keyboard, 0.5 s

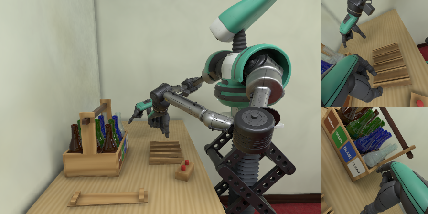R -115 324 1093, -28 95 12, -87 -20 -45, 72, tips 15 -12 123, 15 105 124, 6 44 75, -10 40 66, -22 39 60. L 16 301 857, 17 98 6, 32 0 -95, 18, tips 15 -24 125, 15 -69 125, 6 -44 74, -10 -40 66, -21 -39 59. Base. Camera 1238, 0 21 98, 100 1 0

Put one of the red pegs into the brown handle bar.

L> d78 f55 s37 e18 j1
